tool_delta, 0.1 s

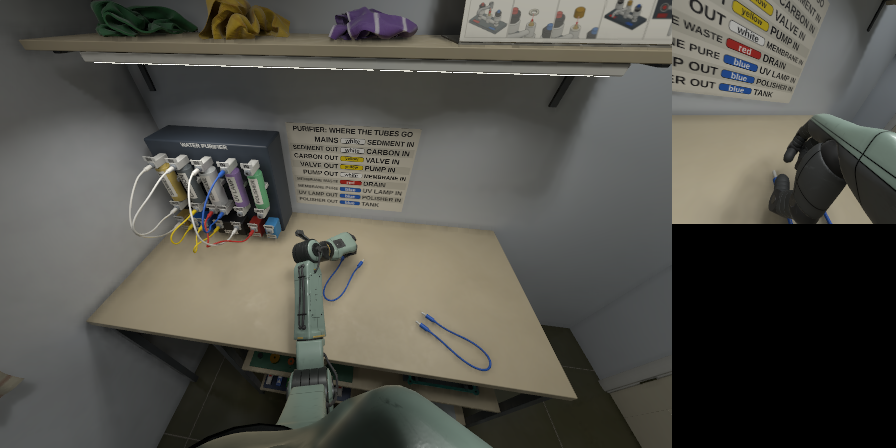R 23 709 605, 6 93 37, 85 -25 47, 11, tips 22 35 129, 24 78 131, 8 53 89, -14 48 80. Base. Head -54 43. Camera 756, 0 68 73, 100 0 0

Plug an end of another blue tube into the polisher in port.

R495496500496501530501t500500500i500500500m500500500r500500500 B500500500
